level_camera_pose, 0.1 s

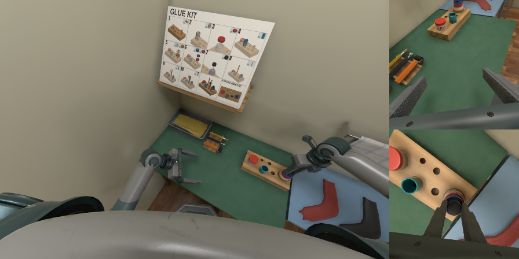R 504 690 226, 0 100 0, 100 0 -3, 31. L 17 681 241, 76 65 7, 10 0 -100, 127. Base. Head 6 54. Camera 801, 0 81 58, 100 0 0
R626673307500600500600500497031 L504670310576565507510500400127 B500500500 E500500

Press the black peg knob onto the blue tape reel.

R626677306500600500600500497000 L505670310576565507510500400127
